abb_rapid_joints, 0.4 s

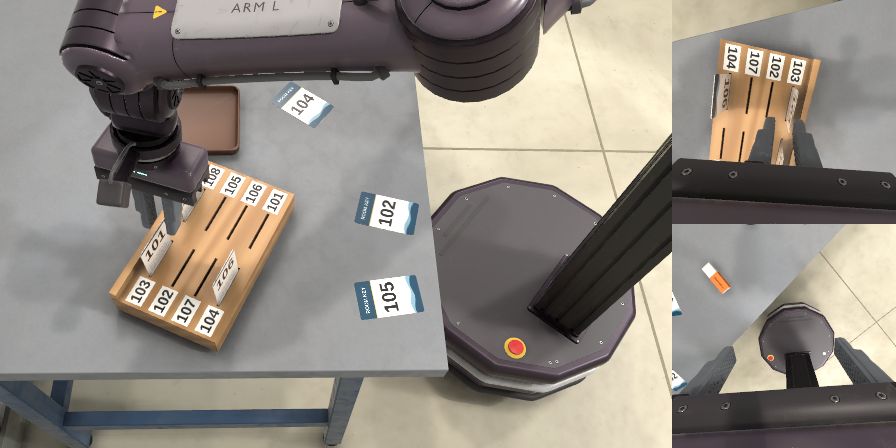R joints 8 -6 -43 104 2 -113 42, 371 55 210, 0 0 -100, 0 -100 0, 110. L joints 22 69 -29 55 -73 -22 -5, 371 650 120, -6 14 -99, 92 39 0, 19. Torso joints 887. Camera 4 845 798, 27 -42 -87, -78 -63 6
T_ROB_R: MoveAbsJ [7.5,-5.9,-43.4,104.0,2.3,-113.4,41.6], vmax, fine, tool0;
T_ROB_R: g_MoveTo 110.0;
T_ROB_L: MoveAbsJ [21.7,68.6,-28.7,54.6,-72.6,-21.8,-5.4], vmax, fine, tool0;
T_ROB_L: g_MoveTo 19.5;
Set_torso [886.8];

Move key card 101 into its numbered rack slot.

T_ROB_L: MoveAbsJ [24.6,68.1,-30.7,50.8,-71.2,-22.1,-14.8], vmax, fine, tool0;
